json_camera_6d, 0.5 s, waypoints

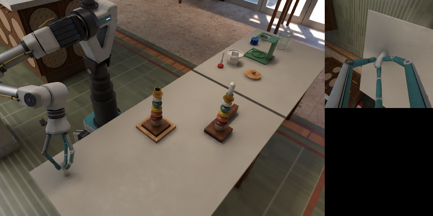R -390 228 904, 0 96 27, 80 -16 57, 21, tips 0 -15 200, 16 10 200, -13 8 200. Base. Camera 864, 5 -73 -68
{"arm": {"position": [-0.390, 0.228, 0.904], "rotation": [-0.595, -0.215, 0.774, 0.804, -0.164, 0.572], "gripper": 0.021, "thumb": [0.000, -0.015, 0.200], "index": [0.016, 0.010, 0.200], "middle": [-0.013, 0.008, 0.200]}, "base": [0.000, 0.000, 0.000]}

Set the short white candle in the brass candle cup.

{"arm": {"position": [-0.386, 0.212, 0.893], "rotation": [-0.627, -0.199, 0.753, 0.778, -0.190, 0.598], "gripper": 0.003, "thumb": [0.000, -0.005, 0.196], "index": [0.002, 0.001, 0.194], "middle": [0.001, -0.001, 0.194]}, "base": [0.000, 0.000, 0.000]}
